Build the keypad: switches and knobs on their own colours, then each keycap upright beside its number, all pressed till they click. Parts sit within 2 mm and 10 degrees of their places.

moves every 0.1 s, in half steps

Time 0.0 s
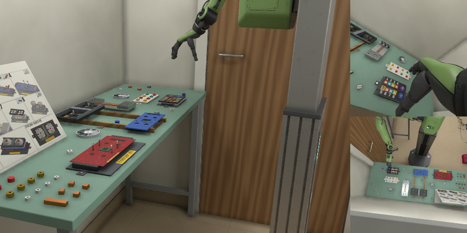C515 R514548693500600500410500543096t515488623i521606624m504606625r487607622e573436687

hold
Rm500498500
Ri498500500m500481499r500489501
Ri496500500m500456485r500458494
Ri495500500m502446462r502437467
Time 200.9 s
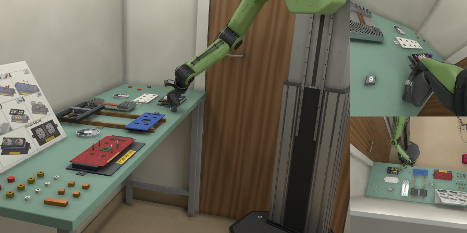C515 R501606661499600503468497595005t518532606i518560608m506543571r490540563e564522670

R502492500500500502500m500500497
R498478500501498504500t500506497m500500497r500500497
R496458501505498505500
R498442500507496507500m500500497r500501497
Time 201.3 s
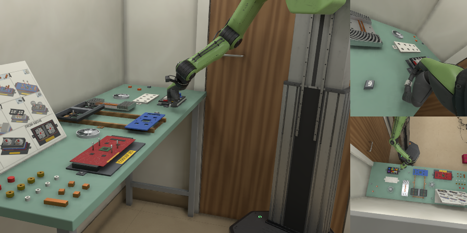C515 R500599661495600505467494594005t518532607i518560608m506543567r490541559e565521674

R500434500507496507500
R504440497507496505500m500500497r500501498
R504450497507496503500
R504466497505496503500
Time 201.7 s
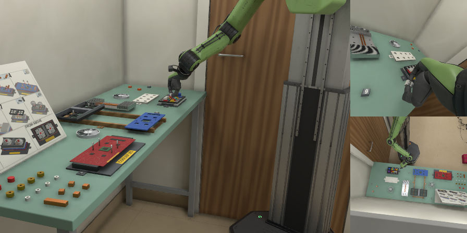C515 R501587661491599510464487592005t518532607i518560608m506543564r490542556e564516680

R502484498m500501499r500502499
hold
hold
B500500499
B500500489
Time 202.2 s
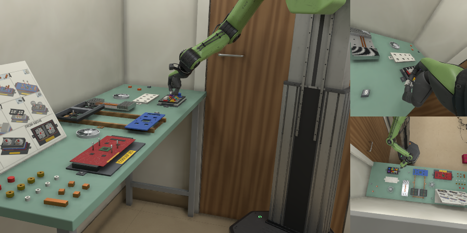C515 R501586661491599510464487592005t518532607i518560608m506544563r490544555e564515681

B500500473
R500500502 B500500461
R503500504 B500500462
B500500477
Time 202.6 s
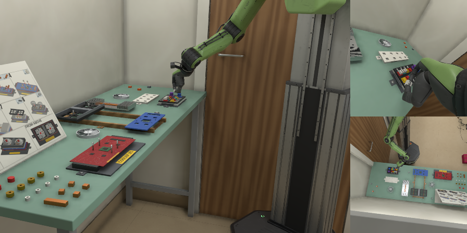C515 R506586674492599511473487595005t518532607i518560608m506544563r490544555e570515688

R500500498
hold
hold
hold
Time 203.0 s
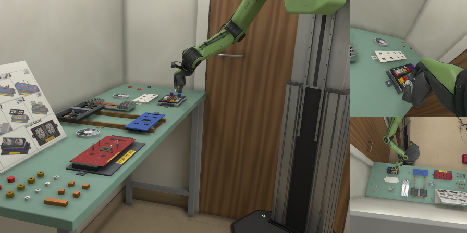C515 R506586675492599511474487596005t518532607i518560608m506544563r490544555e571515689

hold
R500500500
hold
hold
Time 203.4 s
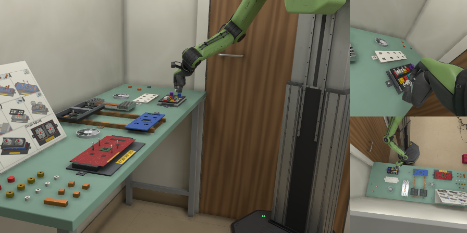C515 R506586675492599511474487596005t518532607i518560608m506544563r490544555e571515689

hold
R500498502500498500500
R497496509500490500500
R493492518500478502500
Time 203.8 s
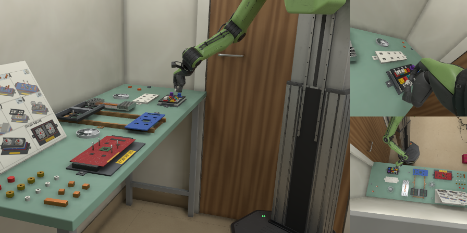C515 R506586676492599511471487595005t518532607i518560608m506544563r490544555e571514690

R489492530500464502500
R487496539502450500500
R483500542503444495500
R483504542503442493500
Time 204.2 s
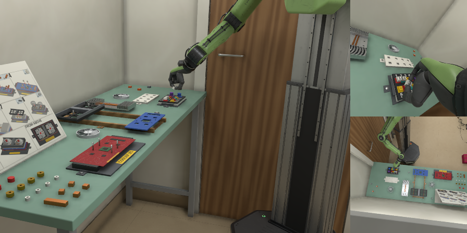C515 R503585684489599509440486579005t518532607i518560608m506544563r490544555e571502702

R483506542503442491500
R483508540502444489500
R481512540498446488500
R481516540496450489500
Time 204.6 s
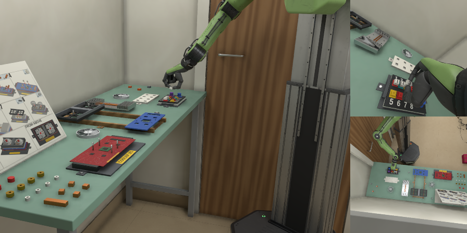C515 R499587693494600506412492547005t518532607i518560608m506544563r490544555e567489709

R483522540492458491500
R484528533491468496500t498506496i501493497m500501499
R488532524492480499500
R494532513492490501500
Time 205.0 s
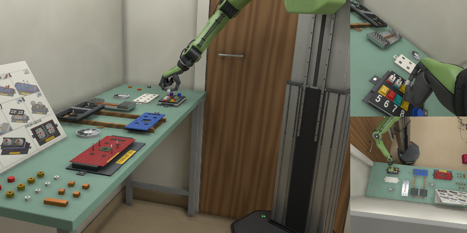C515 R496593700497600500403497524005t517532606i518561609m506545562r490544555e567489709

R497522505
hold
hold
Rt501505497
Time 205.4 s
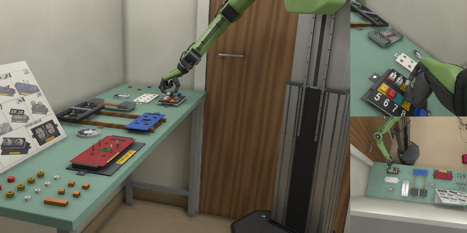C515 R496596701496600498403497522005t516532606i518561609m506545562r490544555e569493707

R500500498500504500500
R502506498496516503500
R501514496494526503500
R499512496496520503500
